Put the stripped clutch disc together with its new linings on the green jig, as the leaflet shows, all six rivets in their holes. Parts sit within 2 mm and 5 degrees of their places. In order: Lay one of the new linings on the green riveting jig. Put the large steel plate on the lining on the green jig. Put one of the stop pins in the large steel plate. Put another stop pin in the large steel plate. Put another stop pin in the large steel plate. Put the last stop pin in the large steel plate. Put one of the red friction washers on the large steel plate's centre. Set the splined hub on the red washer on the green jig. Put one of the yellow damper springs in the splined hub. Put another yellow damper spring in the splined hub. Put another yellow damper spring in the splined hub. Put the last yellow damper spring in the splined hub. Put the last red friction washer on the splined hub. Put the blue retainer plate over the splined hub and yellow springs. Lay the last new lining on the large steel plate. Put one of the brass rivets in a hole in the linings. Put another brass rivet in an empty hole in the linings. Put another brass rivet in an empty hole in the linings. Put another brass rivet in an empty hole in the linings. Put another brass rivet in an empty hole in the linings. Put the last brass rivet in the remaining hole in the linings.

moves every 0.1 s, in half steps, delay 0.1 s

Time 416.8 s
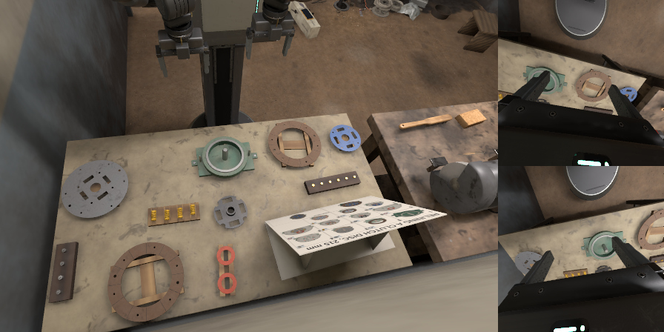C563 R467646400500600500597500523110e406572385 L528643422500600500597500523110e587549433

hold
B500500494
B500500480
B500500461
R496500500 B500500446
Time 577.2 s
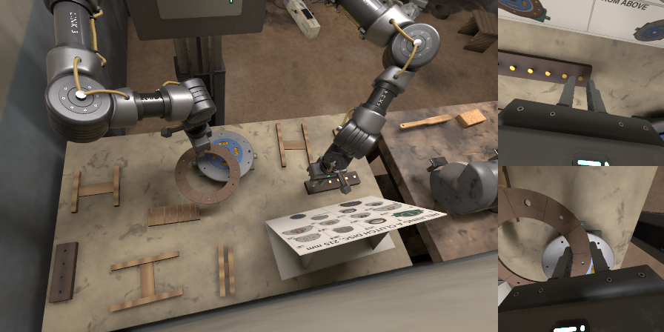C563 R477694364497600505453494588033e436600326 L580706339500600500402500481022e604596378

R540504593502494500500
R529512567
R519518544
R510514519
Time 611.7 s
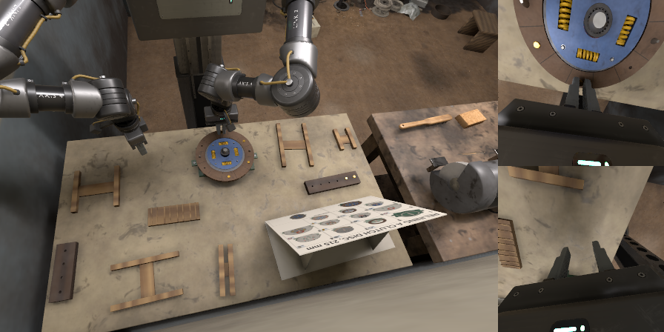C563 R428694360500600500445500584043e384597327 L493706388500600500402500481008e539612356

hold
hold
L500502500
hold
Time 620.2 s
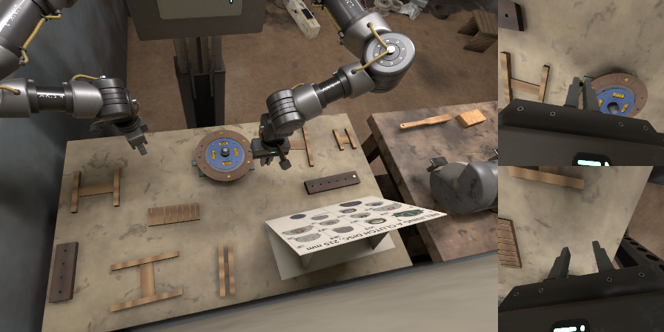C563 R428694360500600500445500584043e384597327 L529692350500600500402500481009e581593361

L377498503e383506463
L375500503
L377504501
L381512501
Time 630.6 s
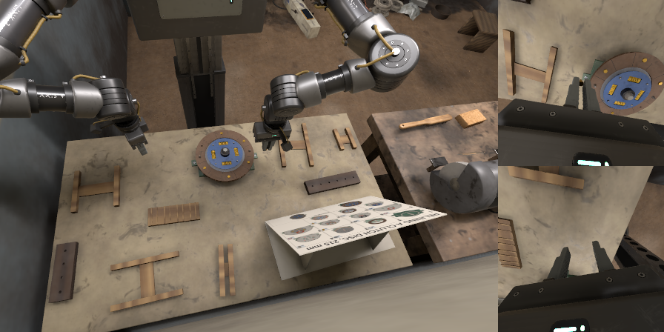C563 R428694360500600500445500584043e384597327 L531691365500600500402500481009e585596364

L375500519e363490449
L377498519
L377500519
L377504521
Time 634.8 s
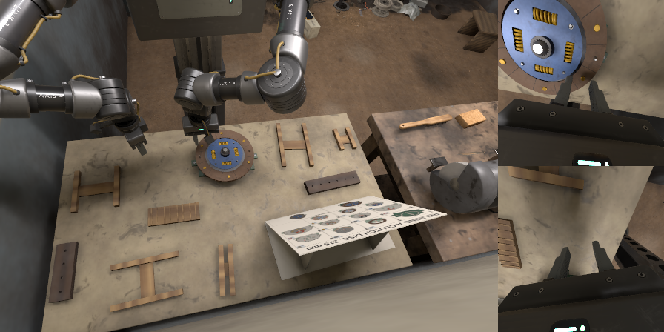C563 R428694360500600500445500584043e384597327 L479699372500600500402500481033e530607355

L577424480e572412482
L581438480502500500533
L572448482
L550466487
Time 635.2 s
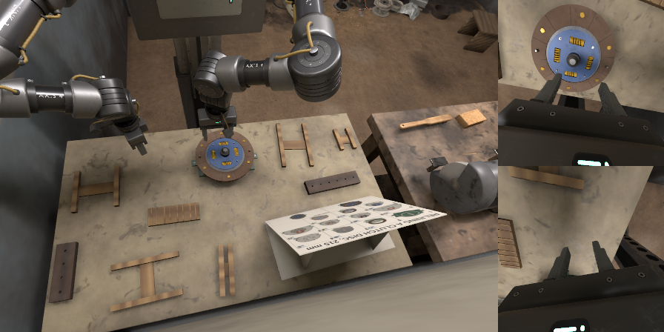C563 R428694360500600500445500584043e384597327 L493684369499600500402499481077e543591351

L523484494500500498500
hold
hold
hold
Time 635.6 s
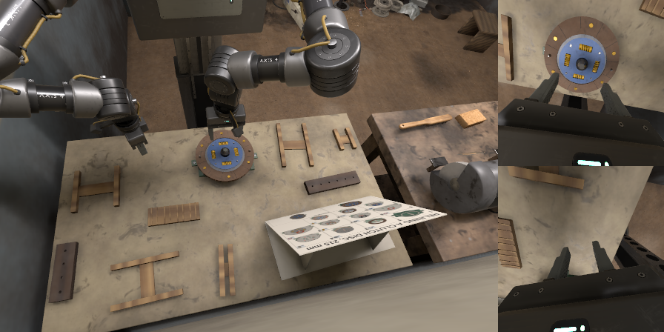C563 R428694360500600500445500584043e384597327 L498681367500600500402500481079e550586351

hold
hold
hold
hold
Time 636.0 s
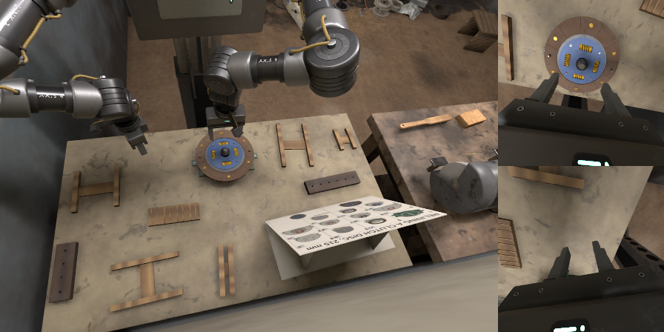C563 R428694360500600500445500584043e384597327 L498681367500600500402500481079e550586351

hold
hold
hold
hold
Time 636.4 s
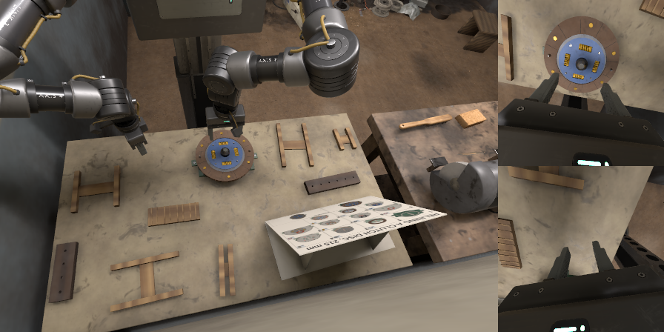C563 R428694360500600500445500584043e384597327 L498681367500600500402500481079e550586351

hold
hold
hold
hold
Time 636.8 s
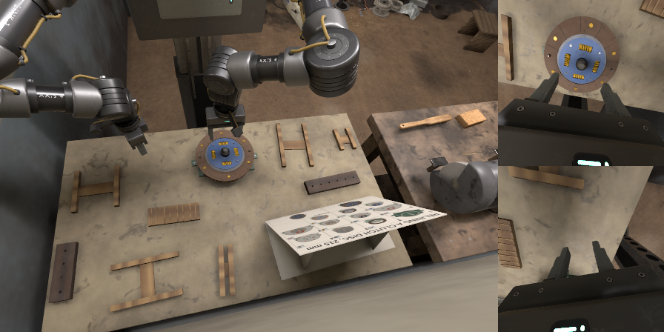C563 R428694360500600500445500584043e384597327 L498681367500600500402500481079e550586351

hold
hold
hold
hold
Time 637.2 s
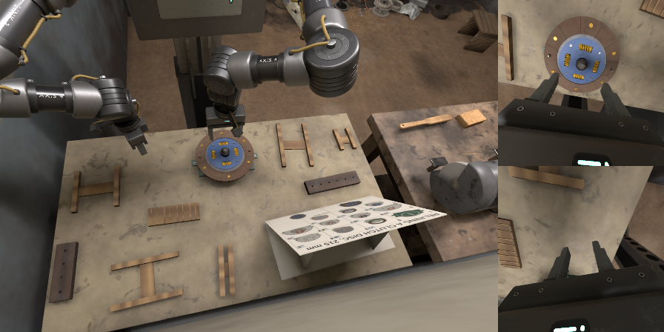C563 R428694360500600500445500584043e384597327 L498681367500600500402500481079e550586351

hold
hold
hold
hold
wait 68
done
